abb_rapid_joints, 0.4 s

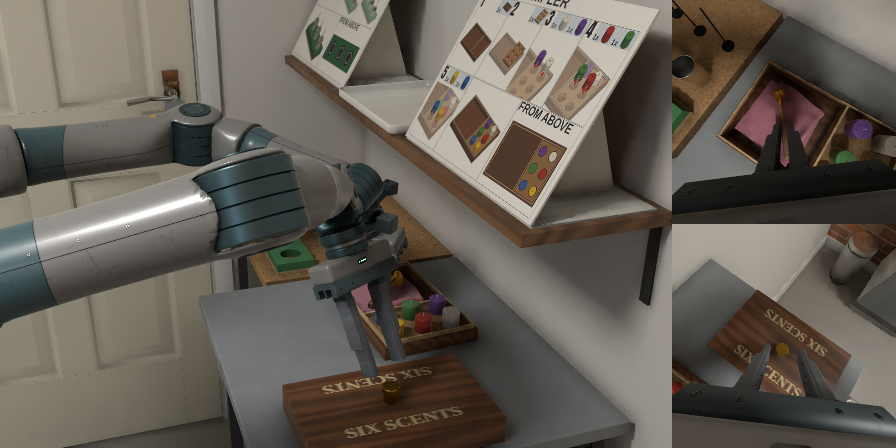R joints 110 21 -118 94 -92 86 -49, 680 -187 108, 20 -37 -91, -88 -48 0, 50. L joints 91 16 -101 67 72 -82 97, 805 156 31, 28 26 -93, 68 -73 0, 12. Torso joints 572. Base. Camera 324 -1124 751, 27 88 -39, 95 -30 -1
T_ROB_R: MoveAbsJ [110.0,21.2,-117.5,94.1,-91.8,85.7,-48.9], vmax, fine, tool0;
T_ROB_R: g_MoveTo 49.8;
T_ROB_L: MoveAbsJ [90.7,15.8,-100.7,66.6,72.3,-82.4,97.0], vmax, fine, tool0;
T_ROB_L: g_MoveTo 11.8;
Set_torso [571.9];
Set_base [0.0,0.0,0.0];

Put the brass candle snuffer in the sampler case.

T_ROB_L: MoveAbsJ [90.7,15.8,-100.7,66.6,72.3,-82.3,96.9], vmax, fine, tool0;
T_ROB_L: g_MoveTo 25.8;
